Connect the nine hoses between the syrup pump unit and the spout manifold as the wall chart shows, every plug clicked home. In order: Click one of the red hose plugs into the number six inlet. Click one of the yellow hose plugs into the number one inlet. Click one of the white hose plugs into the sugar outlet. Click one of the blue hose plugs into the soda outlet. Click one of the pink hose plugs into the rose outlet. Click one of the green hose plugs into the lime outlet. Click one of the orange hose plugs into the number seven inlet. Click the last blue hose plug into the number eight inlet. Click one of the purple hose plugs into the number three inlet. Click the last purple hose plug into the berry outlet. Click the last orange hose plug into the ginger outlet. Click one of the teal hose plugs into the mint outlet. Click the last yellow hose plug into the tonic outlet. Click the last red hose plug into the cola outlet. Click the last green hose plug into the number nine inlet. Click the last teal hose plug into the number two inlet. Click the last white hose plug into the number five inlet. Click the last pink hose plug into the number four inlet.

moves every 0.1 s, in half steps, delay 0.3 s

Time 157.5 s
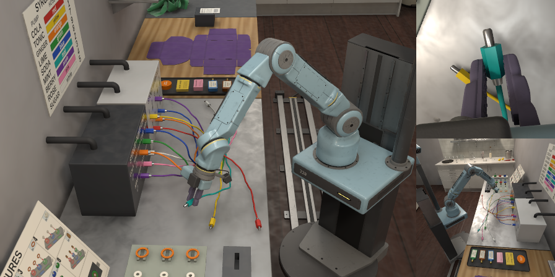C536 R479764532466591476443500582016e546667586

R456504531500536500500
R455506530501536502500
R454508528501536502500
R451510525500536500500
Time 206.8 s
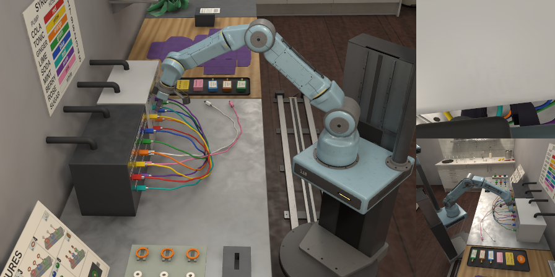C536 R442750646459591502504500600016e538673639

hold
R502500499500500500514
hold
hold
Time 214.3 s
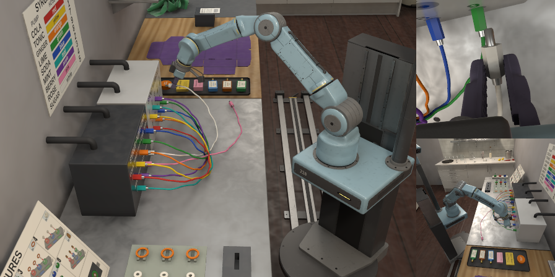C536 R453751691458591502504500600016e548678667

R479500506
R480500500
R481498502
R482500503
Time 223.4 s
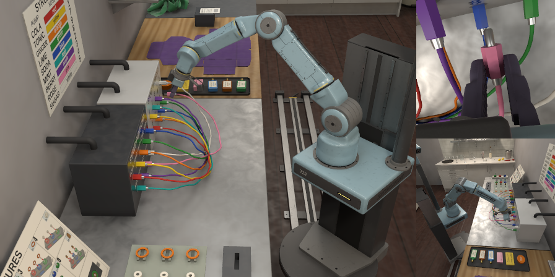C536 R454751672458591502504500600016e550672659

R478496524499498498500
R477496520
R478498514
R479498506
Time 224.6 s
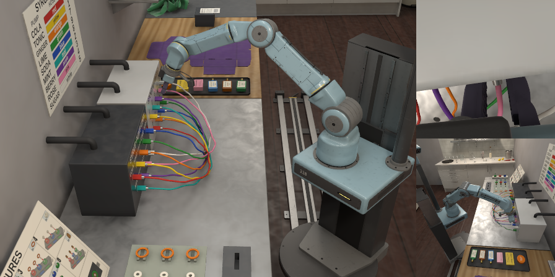C536 R444750678459591501504500600016e542681661

R493500501
R500500500
R502500499
hold
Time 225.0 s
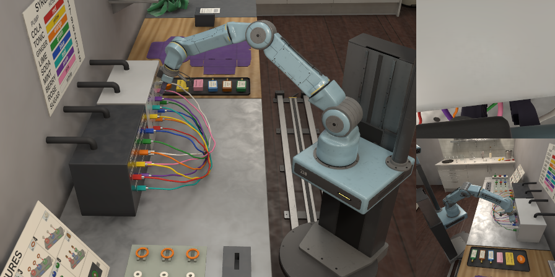C536 R444750678460592502504500600016e541682661

hold
R502500499500500500514
hold
hold
hold
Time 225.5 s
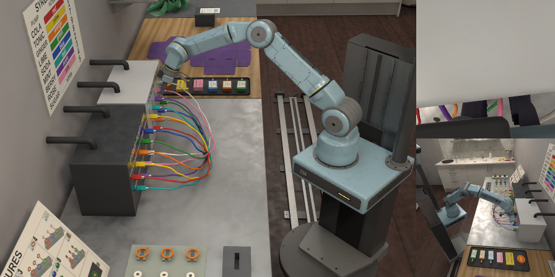C536 R444750678459591502504500600016e542681661

R502492499
R506478495
R516460495e523476500
R532446498
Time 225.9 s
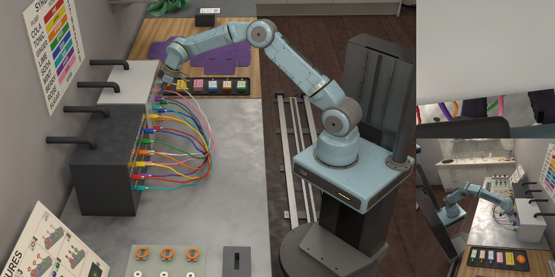C536 R444750678459591502504500600030e542680661

R545438503500500500540
R556436500500500500540
R568440500500500500540
R578448500500500500534
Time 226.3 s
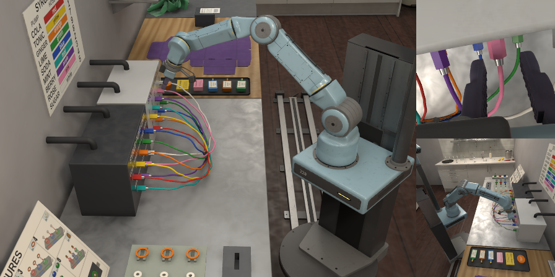C536 R449741677459591502504500600030e549673660

R584456498
R588462496
R586464497
R576468497
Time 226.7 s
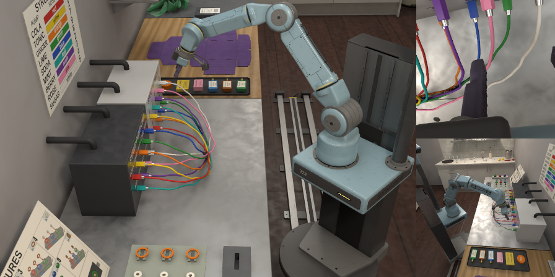C536 R464729677458591503504499600071e565660657

R559476498499498498500
R543484500
R526490500
R512494499
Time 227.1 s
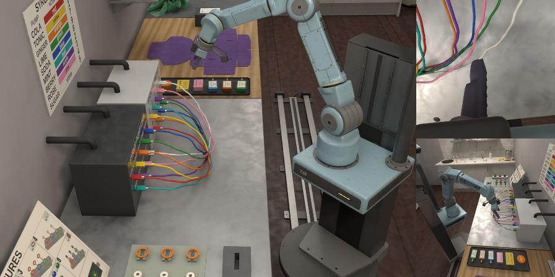C536 R482721676458591502504499600072e579651652

hold
hold
hold
hold
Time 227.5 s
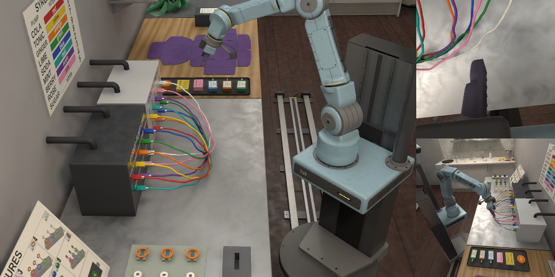C536 R486719676459591502504500600072e582649650

hold
hold
hold
hold
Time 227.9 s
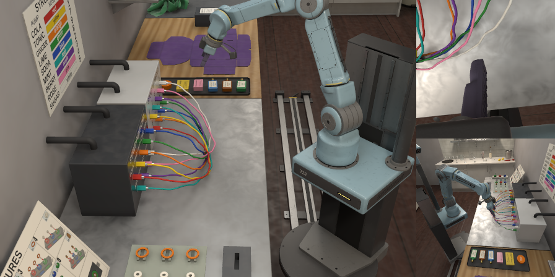C536 R486719676459591502504500600072e582650650

hold
hold
hold
hold
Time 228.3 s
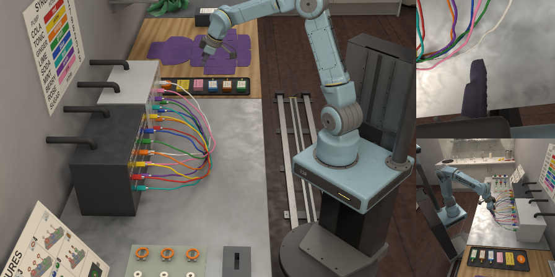C536 R486719676459591502504500600072e582650650

done
